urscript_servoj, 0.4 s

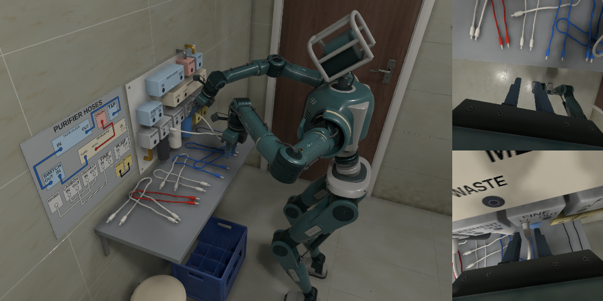R joints 106 -7 -104 53 81 -70 64, 643 63 1050, 57 -2 -82, -1 -100 2, 28. L joints 140 78 -123 127 100 -89 39, 367 317 1047, 20 -3 -98, -14 -99 0, 28. Torso joints 375. Base. Camera -12 1299 1763, 31 -77 -56, -93 -38 1
servoj([1.8474, -0.1157, -1.8213, 0.9239, 1.4142, -1.2296, 1.1125]) # right
rq_move(190) # right
servoj([2.4458, 1.3557, -2.1421, 2.2165, 1.7518, -1.5469, 0.6846]) # left
rq_move(191) # left
set_torso([0.375])
set_base([0.000, 0.000, 0.0000])

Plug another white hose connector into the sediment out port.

servoj([1.9585, 0.0100, -1.7850, 1.1732, 1.4822, -1.3153, 1.1822]) # right
servoj([2.4455, 1.3541, -2.1420, 2.2170, 1.7520, -1.5464, 0.6863]) # left
